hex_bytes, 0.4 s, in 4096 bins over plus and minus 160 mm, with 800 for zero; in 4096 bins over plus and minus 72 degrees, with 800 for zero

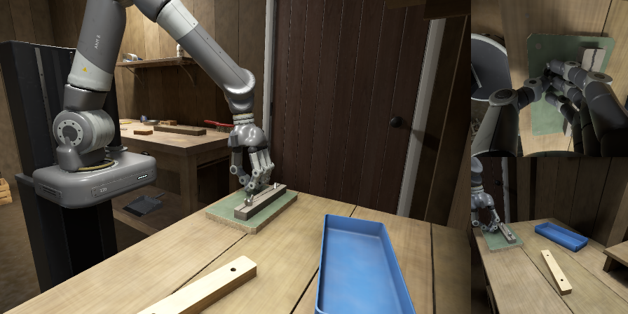R 50 266 721, 14 98 -10, 80 -17 -57, 2, tips 0 -11 175, 30 8 177, 0 14 179, -30 3 176. Camera 310, 0 25 97, 100 -1 0

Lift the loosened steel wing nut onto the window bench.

800800800800800800C878007208018008E27FE8008B57F780090A818
